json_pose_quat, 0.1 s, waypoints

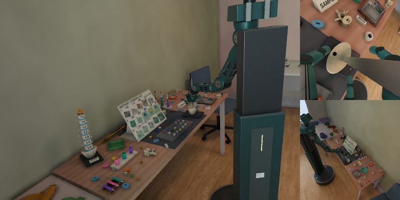R 583 214 106, 49 -26 -84, -43 -90 2, 113, tips 0 -65 152, 56 32 153, -56 32 153. Base. Camera -1244 540 841, 94 3 -33, -1 -99 -12
{"arm": {"position": [0.583, 0.214, 0.106], "rotation": [0.075, 0.935, -0.210, 0.277], "gripper": 0.113, "thumb": [0.000, -0.065, 0.152], "index": [0.056, 0.032, 0.153], "middle": [-0.056, 0.032, 0.153]}, "base": [0.000, 0.000, 0.000]}

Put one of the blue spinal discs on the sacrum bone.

{"arm": {"position": [0.523, 0.225, 0.136], "rotation": [0.072, 0.934, -0.211, 0.280], "gripper": 0.086, "thumb": [0.000, -0.052, 0.152], "index": [0.043, 0.025, 0.153], "middle": [-0.042, 0.024, 0.153]}}
